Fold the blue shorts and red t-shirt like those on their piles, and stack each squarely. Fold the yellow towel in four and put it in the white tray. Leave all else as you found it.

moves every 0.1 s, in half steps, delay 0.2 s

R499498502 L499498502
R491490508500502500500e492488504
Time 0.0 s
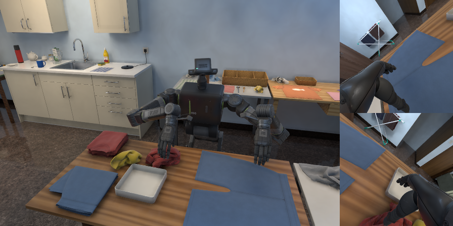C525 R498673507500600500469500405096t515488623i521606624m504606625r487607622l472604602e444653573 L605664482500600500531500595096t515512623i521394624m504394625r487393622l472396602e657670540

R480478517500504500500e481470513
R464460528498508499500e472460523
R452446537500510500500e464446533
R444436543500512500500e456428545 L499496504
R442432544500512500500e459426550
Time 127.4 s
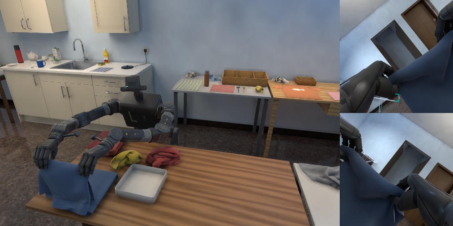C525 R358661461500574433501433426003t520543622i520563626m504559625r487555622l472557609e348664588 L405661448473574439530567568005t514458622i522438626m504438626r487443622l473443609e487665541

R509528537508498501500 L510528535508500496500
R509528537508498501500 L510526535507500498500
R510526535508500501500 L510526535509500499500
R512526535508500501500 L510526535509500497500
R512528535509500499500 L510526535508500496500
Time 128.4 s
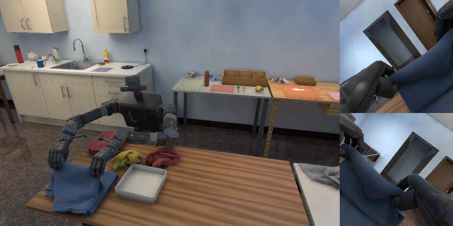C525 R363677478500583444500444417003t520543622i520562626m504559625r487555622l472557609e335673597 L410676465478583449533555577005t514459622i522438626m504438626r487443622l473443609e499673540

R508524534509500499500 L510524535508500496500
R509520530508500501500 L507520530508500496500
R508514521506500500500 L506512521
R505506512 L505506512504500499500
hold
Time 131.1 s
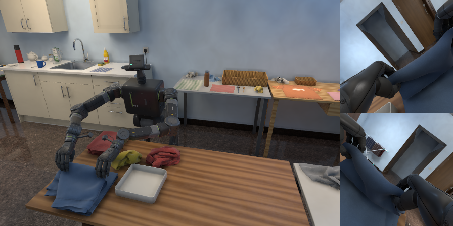C525 R365684487501587452501452413003t520543622i520562626m504559625r487555622l472557609e341657607 L412684474481588456535548581006t514459622i522438626m504438626r487443622l473443609e500659553

hold
hold
R502500507 L504498508
R504504514 L504504514
R506510521502500501500 L506510521
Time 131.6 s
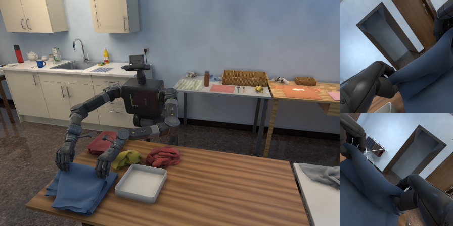C525 R365684487501587451500451413003t520543622i520562626m504559625r487555622l472557609e341657607 L412684474481588456535548581006t514459622i522438626m504438626r487443622l473443609e500659553

R506512527 L507512525501502498500
R507516530502500501500 L508514528
R507516530502500501500 L510516528
R506514527 L508518528
R508516528502500501500 L509516526
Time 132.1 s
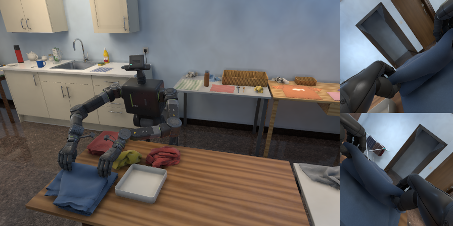C525 R366688492500588452501452412003t520543622i520562626m504559625r487555622l472557609e338660611 L414687479481588456536548580006t514459622i522438626m504438626r487443622l473443609e504662554

R508518528 L508518528503500499500
R507518525 L509516526
R506514521 L508514521
R505508516 L505510516
R503504511 L503504509
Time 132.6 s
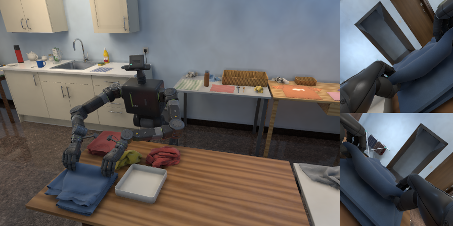C525 R368692498500588453501453412003t520542622i520562626m504559625r487555622l472557609e336664615 L415692485482588457536547581006t514459622i522438626m504438626r487443622l473443609e508665555

hold
Rm500493497 L501498503
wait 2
R503498503 L503498505
R505498506 L505500506
R507500511 L508502509
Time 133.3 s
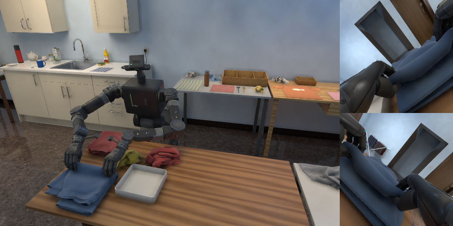C525 R368694500500588453501453412003t520542622i520562626m504559625r487555622l472557609e335665616 L416693487482588457536547581006t514459622i522438626m504438626r487443622l473443609e509666555

R509500511 L509502511i498516494
R509502511t498518492 L509502511
R508500509 L508500509
R505500506 L507500504
hold
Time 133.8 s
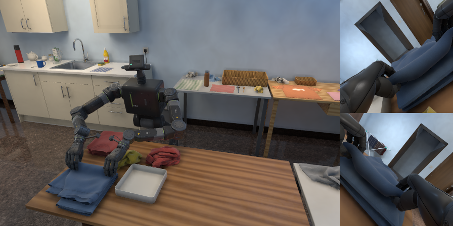C525 R370694502500588453501453412003t520542622i520562626m504559625r487555622l472557609e335666617 L417694488481588457536547581006t514459623i521438626m504438626r487443622l473443609e511667556

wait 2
R501496503t498515493i500486495m500494497 L503498503t503483493i500515495m501508497
R503494505502500501500t497506498i500491497m500498499r500503500l500503500 L503496503t502493497i500509497m500505498r500499500l500497500
R503494505504500501500t495491501i501500499m500504500r501508499l500507500 L503496505503500499500t501507501i500500499m500498499r500492500l499491500e499490497
R503494505t495490502i501500500m500503500l500507500 L503494505504500499500t501508502m500500499r500494500l500494500
R501494504502500501500t495484502i501506500m500508500r500509500l499510500 L501492504t500513502i500495500m500494500r501490499l501493500
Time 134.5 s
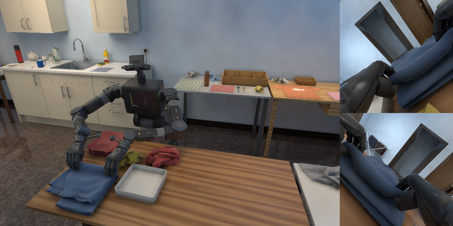C525 R370694502500589454501454411005t520541623i520562626m504560625r487557622l472558609e335666617 L418694489482588457536547581008t515461623i521438626m504438626r487443622l473442609e511667556

R501494504503500499500t497490501i500503500m500503500r500504500l500505500 L501494504503500499500t500508501i500498500m500497500r500497500l500496500
R501494504504500499500t499488500i500507500m500507500r500507500l500508500 L501492504503500499500t500512500i500493500m500492500r500493500l500492500
R501494504t500499500i500502500m500501500r500502500l501502500 L501492504503500499500t500505499i500499500m500499500r500499500l500497500
R503494503502500501500t501496500i500506500m500506500r500507500l500507500 L501492504503500499500t500505499i500495500m500495500r500494500l500493500
R503492503502500501500t501500500i500503500m500503500r500503500l500503500 L501494504503500499500t500499500i500498500m500499500r500498500l500497500
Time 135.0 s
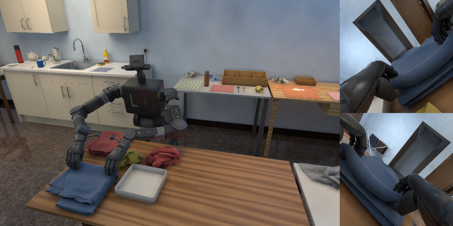C525 R370694503500590457501457410030t514523624i521568625m504568625r488568621l472570609e335664617 L418694490483590460536544582031t515477625i521432625m504431625r487432622l472431610e511665555

R503492505504500501500t501495500i500507500m500507500r500507500l500507500 L501494504503500499500t500503500i500493500m500493500r500493500l500493500
Rt500499500i500502500m500502500r500502500l500502500 L501494504503500499500t500501500i500497500m500497500r500497500l500497500
R501496504502500501500t500494500i500506500m500506500r500506500l500506500 L501494504503500499500t500505500i500494500m500493500r500493500l500493500
R501496504503500499500t500498500i500501500m500502500r500502500l500502500 L501494504503500499500t500501500i500499500m500499500r500498500l500498500
R501494504504500499500t500493500i500506500m500506500r500506500l500506500 L503494505503500499500t500506500i500494500m500494500r500494500l500494500
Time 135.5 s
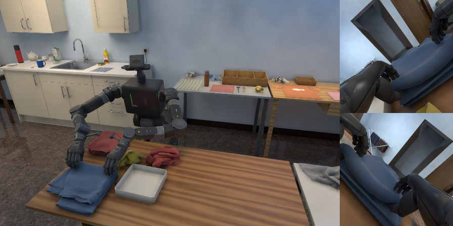C525 R371693504500591458501459409039t515520624i521574625m504574625r488574622l472576609e334663616 L418693490484591462537542583040t515481624i521426626m504426625r487426622l472424610e511664555

R503494505t500498500i500501500m500501500r500502500l500501500 L503494505503500499500t500501500i500498500m500499500r500499500l500499499
R503494505502500501500t500494500i500506500m500506500r500506500l500505500 L503494503503500499500t500506500i500494500m500494500r500494500l500494499
R503494505502500501500t500499500i500502500m500502500r500502500l500502500 L501494503503500499500t500501500i500499500m500499500r500499500l500499500
R501492504504500501500t500494500i500507500m500507500r500506500l500507500 L501494504503500499500t500507500i500494500m500493500r500493500l500494500
L501494504503500499500t500505500m500495500
